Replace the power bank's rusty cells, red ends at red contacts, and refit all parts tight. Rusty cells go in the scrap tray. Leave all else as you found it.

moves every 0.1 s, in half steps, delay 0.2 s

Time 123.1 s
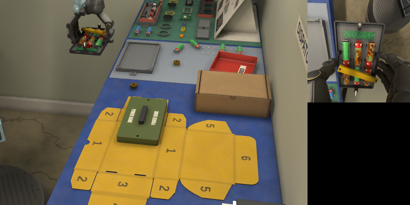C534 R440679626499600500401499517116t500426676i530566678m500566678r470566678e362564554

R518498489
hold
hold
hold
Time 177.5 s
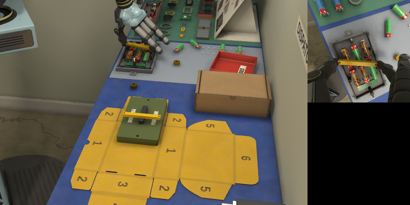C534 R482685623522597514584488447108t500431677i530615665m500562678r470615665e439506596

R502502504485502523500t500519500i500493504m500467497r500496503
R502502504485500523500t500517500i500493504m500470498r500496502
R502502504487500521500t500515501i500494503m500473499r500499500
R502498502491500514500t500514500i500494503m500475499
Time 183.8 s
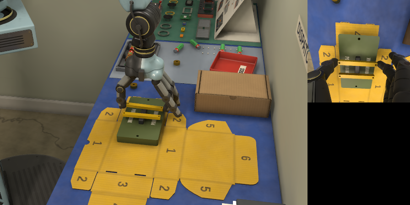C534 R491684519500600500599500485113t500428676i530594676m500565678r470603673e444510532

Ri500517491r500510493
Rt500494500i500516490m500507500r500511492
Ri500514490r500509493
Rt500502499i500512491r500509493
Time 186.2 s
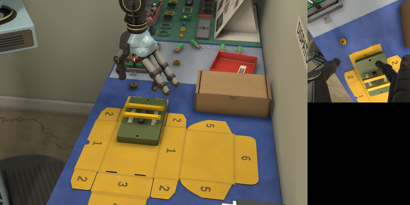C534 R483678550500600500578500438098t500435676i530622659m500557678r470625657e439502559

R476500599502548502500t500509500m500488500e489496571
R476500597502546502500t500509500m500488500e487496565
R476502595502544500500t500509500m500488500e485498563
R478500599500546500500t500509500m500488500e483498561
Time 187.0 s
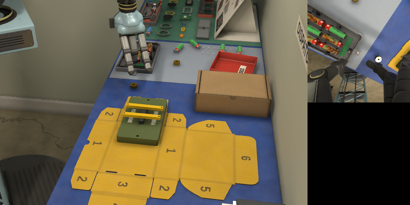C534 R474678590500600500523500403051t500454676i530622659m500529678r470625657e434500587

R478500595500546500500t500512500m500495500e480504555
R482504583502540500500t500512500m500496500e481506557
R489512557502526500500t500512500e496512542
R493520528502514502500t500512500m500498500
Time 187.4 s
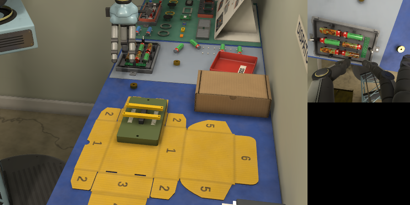C534 R470679609500600500492500400029t500467676i530622659m500519678r470625657e429501599

R496516508t500502499m500495499r500499501
R500506502500502500500t500508497i500499500m500485495r500495505
R500500500t500502500i500503497m500501500r500500501
Rt500504500m500504501
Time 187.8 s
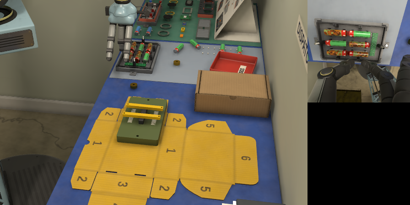C534 R469681612500600500485500401014t500476675i530621660m500513677r470624658e431503602

Rt500502501r500502498
Rt500502499i500504496m500497499
Rt500508497i500499500m500485494r500497502
Rt500499500i500504497m500501500r500502498
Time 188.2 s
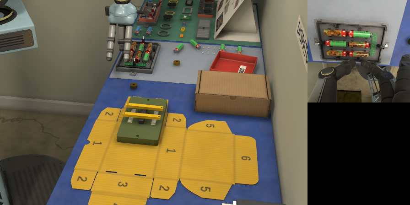C534 R469681612500600500485500401013t500479675i530621660m500516678r470623659e431503603

Rt500504499i500503497m500496499r500502499
Rt500498502i500503497m500510504r500505496
Ri500505496r500504496
Ri500508493r500503497
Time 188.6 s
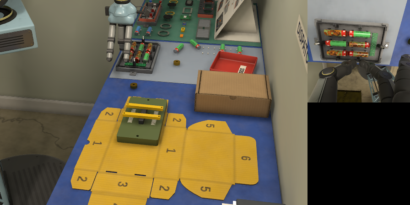C534 R469681612500600500485500401005t500483674i530618662m500511676r470622660e431503603

hold
Ri500505496m500501500
Ri500501499
hold
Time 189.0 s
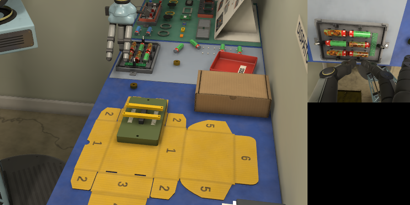C534 R469681612500600500485500401013t500481676i530625657m500517678r470625657e431503603

hold
R500518500500494500500
R500534502500490500500
R500534502
R502518502
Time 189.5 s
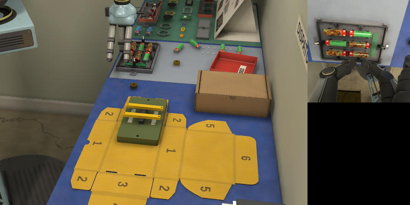C534 R469685612500600500489500401013t500481676i530625657m500517678r470625657e434505603

R506504498502498500500
R512500497
R516496497500500500500
R516494499
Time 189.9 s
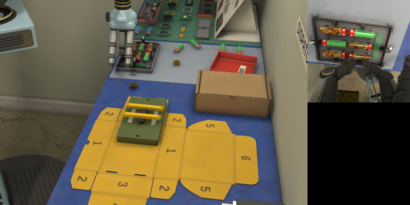C534 R470687612499600500490500400013t500481676i530625657m500517678r470625657e437507603

R518490499
R520488497
R522488497
R524492497m500502501
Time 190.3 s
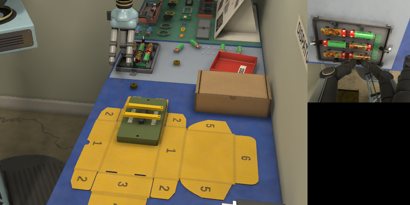C534 R471685612499600500490500401012t500481676i530625657m500516677r470625657e435506603

R526496497
R526498497
R516498497
R502494498t500499501m500501501
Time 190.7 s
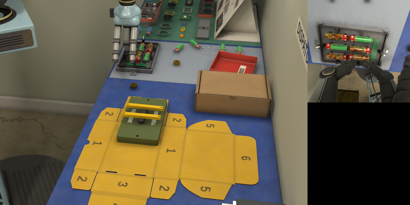C534 R475683612500600501490500400013t500481675i530625657m500517678r470625657e435505601

R474490501
R454490506
R460496506m500499500
hold
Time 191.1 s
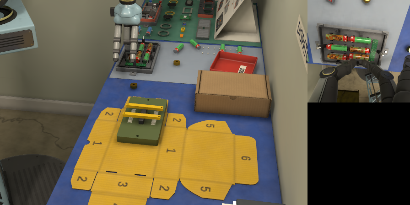C534 R471681612500600500490500400015t500480676i530625657m500518679r470625657e431503602

hold
hold
R498498500
hold
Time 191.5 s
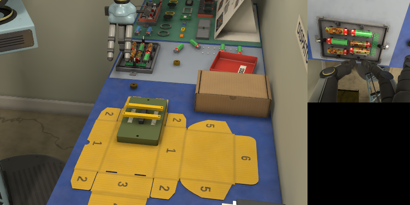C534 R469681613500600500490500400014t500480676i530625657m500517678r470625657e431503602

hold
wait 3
R502510500
R504520500500502500500
R504522500
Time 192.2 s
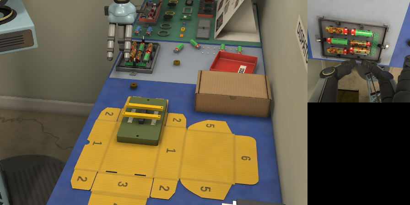C534 R469681613500600500490500400014t500480676i530625657m500517678r470625657e431503602

R504514500
R506506500
R512502499
R514498499
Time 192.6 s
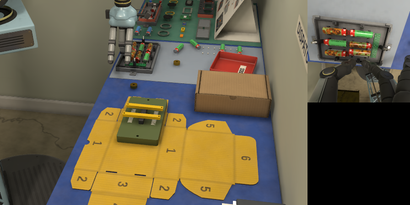C534 R470685613500600500489500401014t500480676i530625657m500517678r470625657e434505603

R514494497
R512494497
R512494497
R512494497
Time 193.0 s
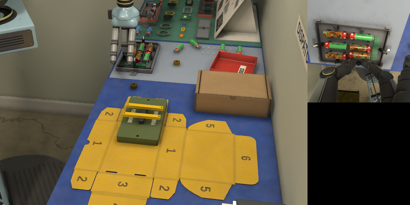C534 R472684612500600500489500401014t500480676i530625657m500517678r470625657e434506603

R514494497
R514496497500502500500
R514498497
R516500497500504500500
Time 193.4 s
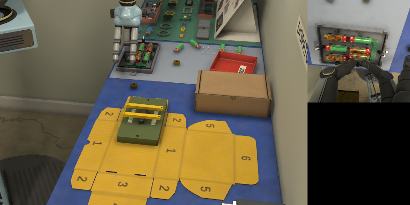C534 R475683612500600500489500401014t500480676i530625657m500517678r470625657e435505602

R516500497500504500500
R510498498500506498500
R498496500
R488496503
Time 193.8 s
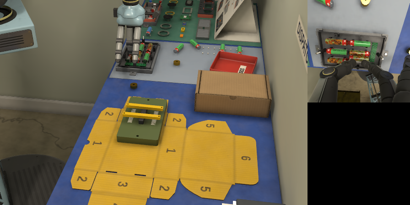C534 R477683611500600500487500401013t500481676i530625657m500517678r470625657e435506602

R484496503
hold
hold
R500500500
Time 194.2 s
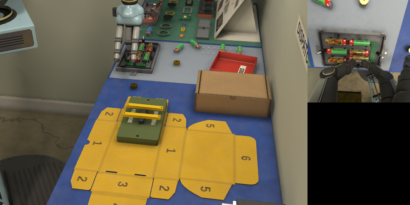C534 R475682612501600500485500401014t500480676i530625657m500517678r470625657e433504602

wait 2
Rt500497500m500503500
R502500500t500494500m500506500
R504498500t500491500m500509500
R504498500t500489500m500511500
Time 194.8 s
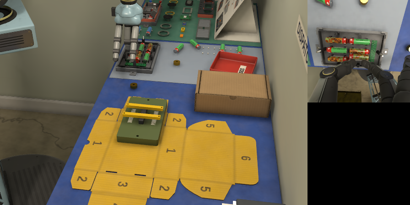C534 R475682612500600500485500401016t500479676i530625657m500518678r470625657e433505602

R504498500t500488500m500512500
R504500500t500488500m500512500
R504500500t500487500m500512500
R504498500t500487500m500512500
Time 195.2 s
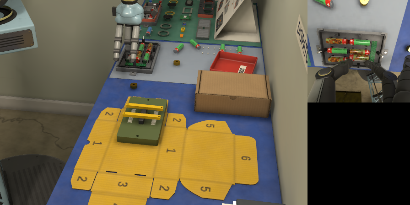C534 R476681612500600500485500401040t500468676i530625657m500531678r470625657e433505602

R504498500t500488499m500511499
R504498500
Rm500504500
R504498498t500498500
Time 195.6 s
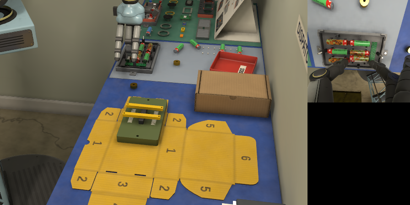C534 R477681612500600500485500401067t500454676i530625657m500544678r470625657e433505602

hold
R504498500
hold
hold
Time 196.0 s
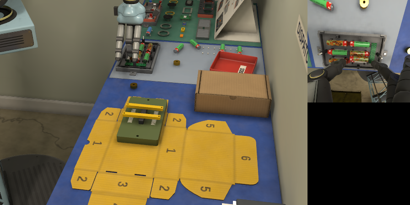C534 R478681612500600500485500401073t500451676i530625657m500547678r470625657e433505602

hold
R502514500
R502528500
R502532500
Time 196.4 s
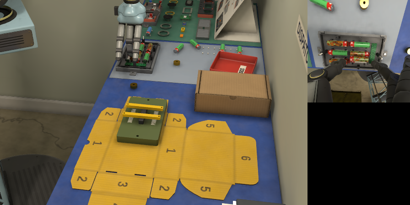C534 R478682612501600500485500401073t500451676i530625657m500547678r470625657e434505602

R500524500
R500512500
hold
hold
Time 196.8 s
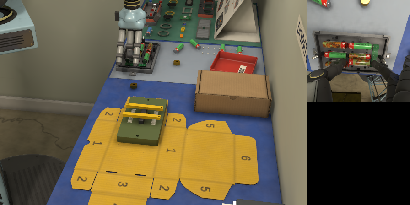C534 R478687612500600500486500401073t500451676i530625657m500547678r470625657e438508604

hold
Rt500504500m500496500
Rt500505500m500495500
R500500500500502500500m500495500
Rt500505500m500495500
Rt500505500m500495500
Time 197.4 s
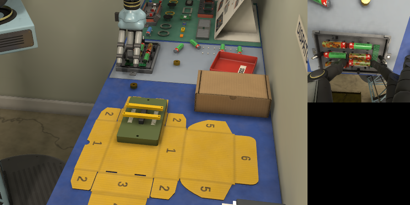C534 R478687612500600500486500401068t500453676i530625657m500544678r470625657e438508603

Rt500505500m500495500
Rt500501500m500498500
Rt500505499i500498502m500492498r500497503
Rt500510498i500494505m500485496r500493506
Rt500513498i500493506m500481496r500493506
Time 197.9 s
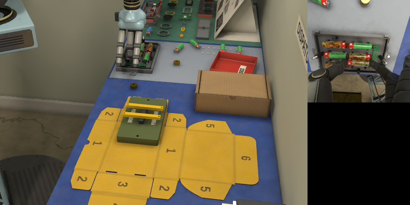C534 R478687612500600500485500401062t500455676i530625657m500541679r470625657e438509603

Ri500492506m500483496r500492506
Rt500514497i500492506m500482496r500492506
Ri500492506r500492506
Ri500492505r500492505
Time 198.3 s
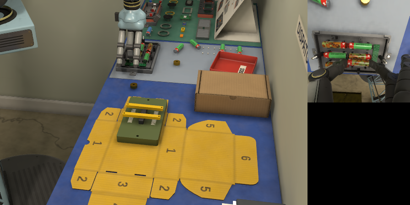C534 R478687612500600500485500401059t500456676i530617663m500539678r470616664e438509604

Rt500513498i500492505r500492505
R502496498i500492505r500492505
R502482498i500492505r500492505
R502462500500500500500i500492505r500492504e473476485
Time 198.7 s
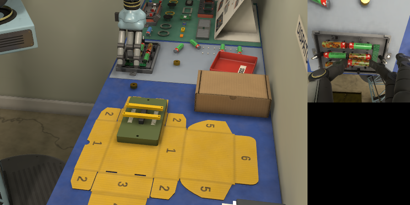C534 R478687612500600500485500401059t500457676i530607670m500539678r470607670e438508603

R504446500500494500500
R510444498500484500500
R530458493498458500500i500499500r500496502
R550478490498432500500
